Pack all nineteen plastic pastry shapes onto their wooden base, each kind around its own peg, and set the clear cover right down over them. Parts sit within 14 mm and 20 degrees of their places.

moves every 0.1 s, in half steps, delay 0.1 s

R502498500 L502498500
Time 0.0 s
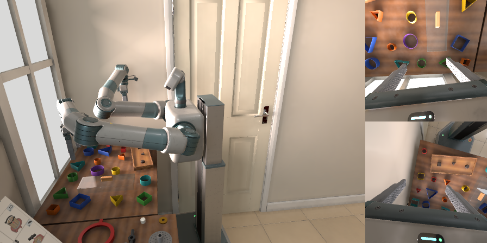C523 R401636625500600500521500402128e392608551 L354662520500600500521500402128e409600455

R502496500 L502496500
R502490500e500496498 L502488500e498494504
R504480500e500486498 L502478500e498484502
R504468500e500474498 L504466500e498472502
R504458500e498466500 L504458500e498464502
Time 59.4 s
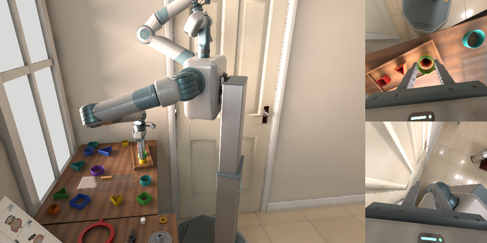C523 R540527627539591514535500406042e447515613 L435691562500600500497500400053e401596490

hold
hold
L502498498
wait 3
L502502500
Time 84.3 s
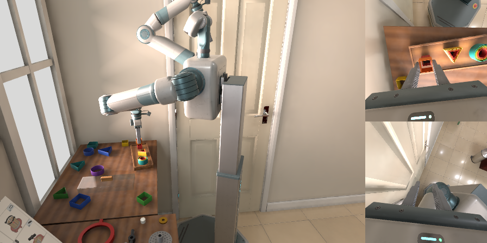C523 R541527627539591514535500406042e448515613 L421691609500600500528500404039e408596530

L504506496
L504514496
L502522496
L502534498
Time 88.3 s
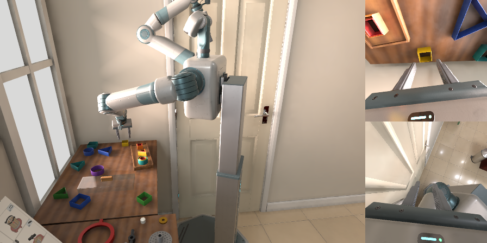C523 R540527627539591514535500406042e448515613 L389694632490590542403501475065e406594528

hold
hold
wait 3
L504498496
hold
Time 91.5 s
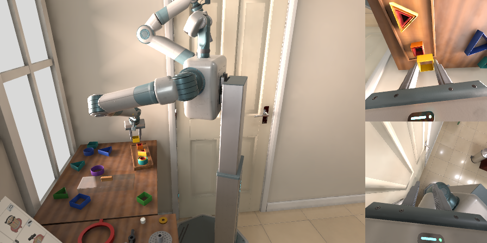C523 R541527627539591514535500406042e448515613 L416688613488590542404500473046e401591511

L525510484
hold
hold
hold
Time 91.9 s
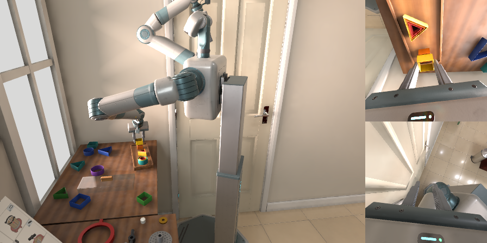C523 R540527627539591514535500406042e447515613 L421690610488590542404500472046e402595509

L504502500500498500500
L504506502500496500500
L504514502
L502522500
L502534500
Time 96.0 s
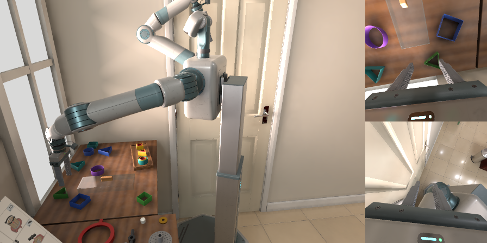C523 R540527627539591514535500406042e448515613 L344690496498600500509500400081e407584450

hold
L500502498
hold
hold
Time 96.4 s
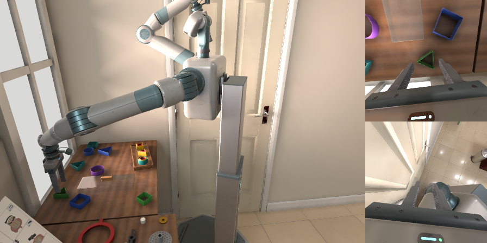C523 R540527627539591514535500406042e448515613 L341695491501600500517500401081e407588452

hold
hold
L502498504
L502496506
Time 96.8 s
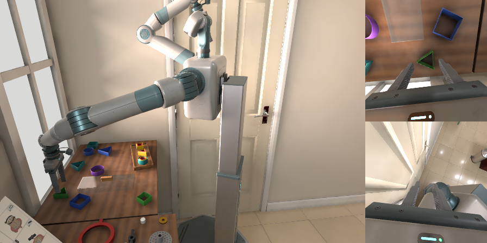C523 R540527627539591514535500406042e448515613 L341695491500600500517500401081e407588452

hold
hold
hold
hold
L502526500500506500497
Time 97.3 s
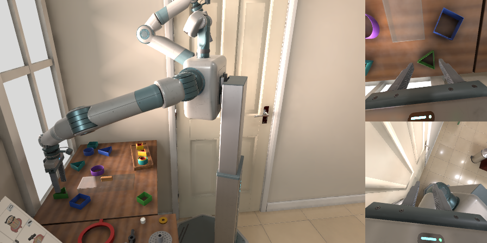C523 R540527627539591514535500406042e448515613 L341695492500600500517500401081e406588453

L500552502498512502496
L502562502
L502548504500506502497
L502526500
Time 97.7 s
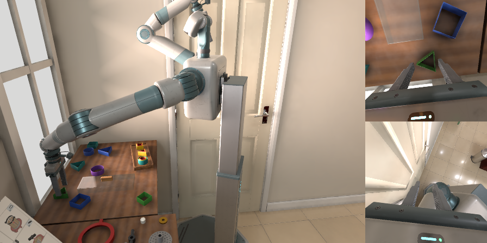C523 R540527627539591514535500406042e448515613 L341702492500600500512500401077e406592456

L504510500500500500497
hold
L504496502500500500497
hold
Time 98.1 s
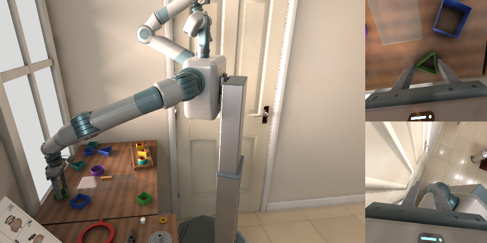C523 R540527627539591514535500406042e448515613 L341706492500600500511500401071e406595458

L502496502500500500497
L502498500
L504498500500500502497
hold
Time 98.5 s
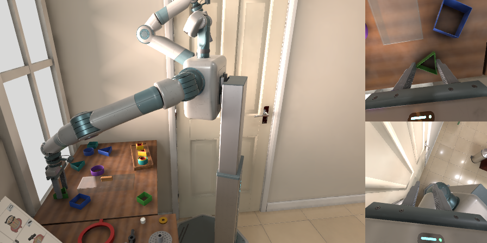C523 R540527627539591514535500406042e448515613 L341706492500600500511500401065e406595458

L504496500500500500497
hold
L502490502
L502460502
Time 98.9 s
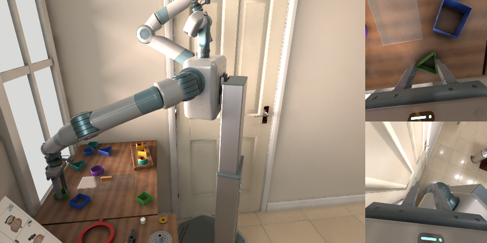C523 R540527627539591514535500406042e448515613 L341706492500600500511500401061e406595458

L506426504
L524406524500504502500
L547410545500506500500e500438468
L569436571500508500500e497450484
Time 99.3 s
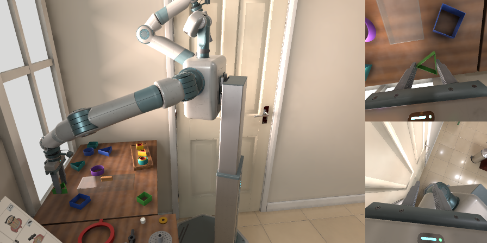C523 R540527627539591514535500406042e448515613 L342696493500600500511500401061e407588453

L582462588500510498500
L591484597500510498500
L593494599500510498500
L595498599500510500500
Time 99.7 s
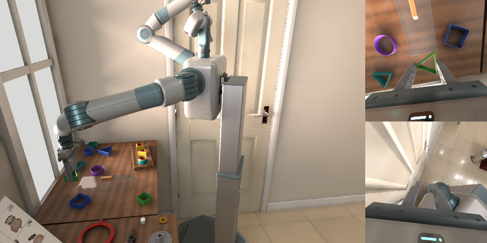C523 R541527627539591514535500406042e448515613 L355688507499600500505500400061e406581451

L595498599500510500500
L595498599500510498500
L593496599500510498500
L593498599500510498500e480504563
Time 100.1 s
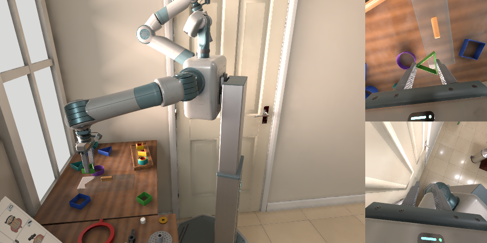C523 R540527627539591514535500406042e448515613 L371688524499600500499500400061e404581456

L593498599500510500500
L593498599500510500500
L595498599500510500500
L595498599500510498500
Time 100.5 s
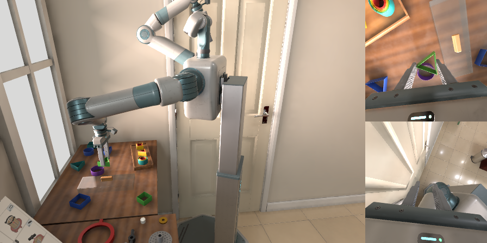C523 R540527627539591514535500406042e448515613 L387688541499600499493499400061e401582467

L595498599500510498500
L593498597500510498500
L593496599502510500500
L593498599502510500500
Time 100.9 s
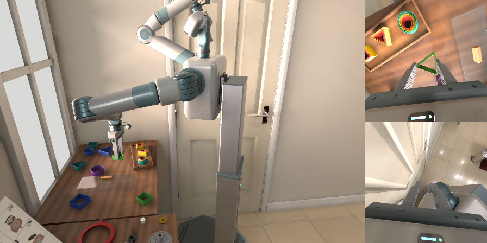C523 R540527627539591514535500406042e448515613 L403688558500600499487499401061e399586481

L593498599502510500500e502514606
L593500597500510500500e508516613
L592502595500510500500
L582512584500508500500
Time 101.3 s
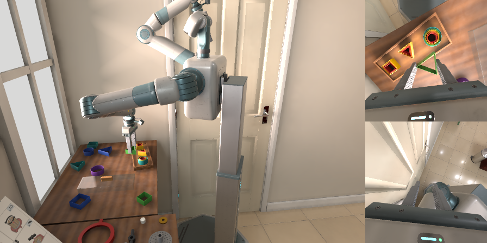C523 R540527627539591514535500406042e448515613 L419688576500600500481500402061e399589500

L567518571502506500500
L543516543
hold
L506500502500502500500
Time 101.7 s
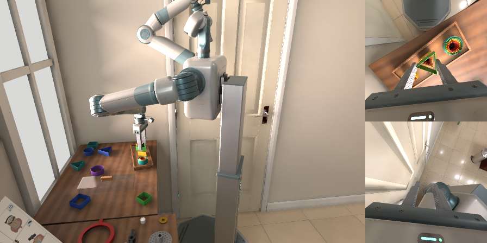C523 R541528627539591514535500406042e448515613 L431691589500600500477500403061e402593515

hold
hold
L500502498
L498506498
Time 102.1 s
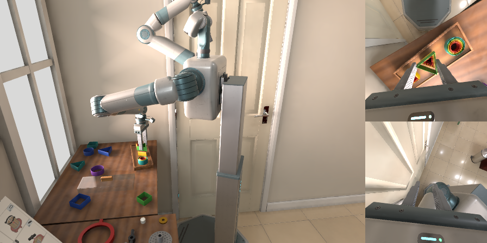C523 R540527627539591514535500406042e448515613 L432691589500600500476500403061e403594516

L498514496
L500524498
L502534498
L502540498
